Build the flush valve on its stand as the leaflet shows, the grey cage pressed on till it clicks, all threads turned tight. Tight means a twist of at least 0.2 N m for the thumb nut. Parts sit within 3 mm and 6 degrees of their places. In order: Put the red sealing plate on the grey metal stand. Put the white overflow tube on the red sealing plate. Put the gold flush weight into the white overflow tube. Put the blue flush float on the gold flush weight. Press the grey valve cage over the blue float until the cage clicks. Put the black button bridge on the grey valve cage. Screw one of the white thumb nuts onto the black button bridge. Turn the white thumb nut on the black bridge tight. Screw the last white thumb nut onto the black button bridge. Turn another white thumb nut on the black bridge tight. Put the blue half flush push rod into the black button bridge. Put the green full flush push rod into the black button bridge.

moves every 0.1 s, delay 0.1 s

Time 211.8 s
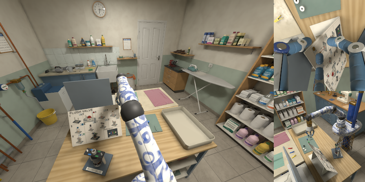C530 R469627401495599509444505417036t500474646i522513646m478513647e493566315

R516538540503483498500
R514541538503483498500
R512545534503483498500
R511549529503483498500
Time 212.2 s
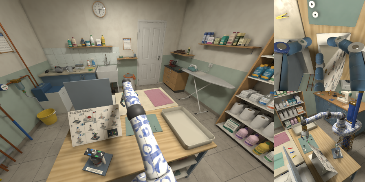C530 R475644417496599511467509406036t500474646i522513646m478513647e497583330

R508552523503483498500
R505555517503484498500
R503556512502487499500
R501556506
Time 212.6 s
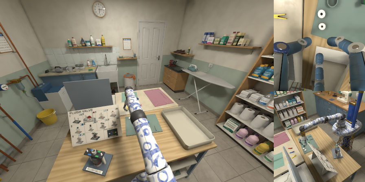C530 R479666426496599512491512401036t500474646i523513646m478513647e500600338

R500553503
R499546501501500500500
R500533501
R500516501
